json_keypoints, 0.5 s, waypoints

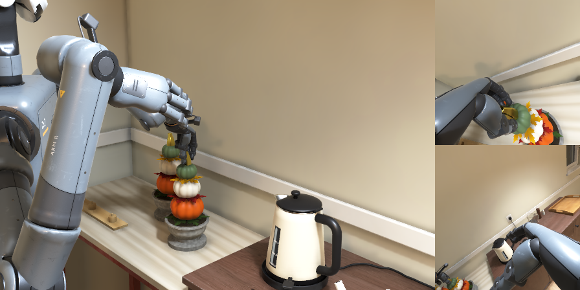R 360 -202 622, 12 84 -53, 97 -20 -10, 96, tips 17 -13 122, 29 106 123, 6 107 125, -18 107 121. L 462 434 301, 0 0 -100, -41 -91 0, 30, tips 16 -23 124, 26 -70 124, 6 -70 124, -13 -40 66. Base. Camera 355 -1151 833, 12 95 -29, 99 -12 1
{"right": {"points": [345.7, -302.3, 686.3, 303.3, -190.2, 628.1, 416.4, -213.4, 616.6], "thumb": [16.9, -12.7, 121.9], "index": [29.1, 106.0, 123.5], "middle": [5.6, 107.0, 124.6], "ring": [-18.0, 106.8, 121.1]}, "left": {"points": [462.2, 434.1, 421.2, 451.3, 410.9, 301.3, 472.1, 456.8, 301.1], "thumb": [16.4, -23.3, 123.7], "index": [25.7, -70.5, 124.3], "middle": [5.6, -69.9, 124.1], "ring": [-13.1, -40.1, 66.3]}, "base": [0.0, 0.0, 0.000]}

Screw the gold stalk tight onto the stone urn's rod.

{"right": {"points": [346.0, -302.0, 686.3, 303.5, -189.9, 628.1, 416.6, -213.0, 616.5], "thumb": [16.8, -12.7, 121.9]}, "left": {"points": [462.4, 433.8, 421.3, 474.0, 411.8, 301.2, 449.4, 456.4, 301.4], "thumb": [16.3, -23.3, 123.7], "index": [25.8, -70.4, 124.3], "middle": [5.6, -70.0, 124.1], "ring": [-13.3, -40.3, 66.2]}, "base": [0.0, 0.0, 0.001]}
